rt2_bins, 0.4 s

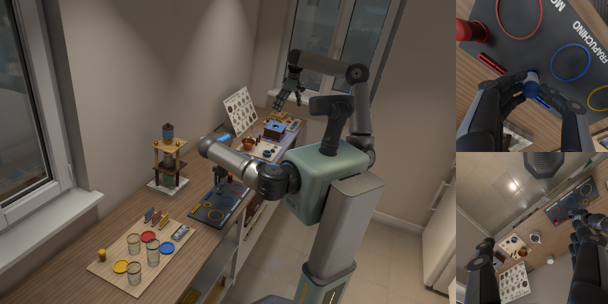R 525 -195 562, 0 0 -100, 0 100 0, 126, tips 0 -75 145, 23 74 147, 0 74 147, -23 74 147. L 617 115 79, 7 -2 -100, -93 35 -7, 25, tips 0 21 145, 23 -16 146, 0 -22 147, -23 -16 146. Base. Camera -645 906 1198, 72 -47 -52, -50 -86 9

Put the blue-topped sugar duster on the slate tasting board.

0 128 128 128 128 128 128 0 128 128 128 128 128 128 128 128 128 128 128 128 128 128 120 128 128 128 238 128 125 127 128 130 128 128 130 128 128 131 127 128 128 128
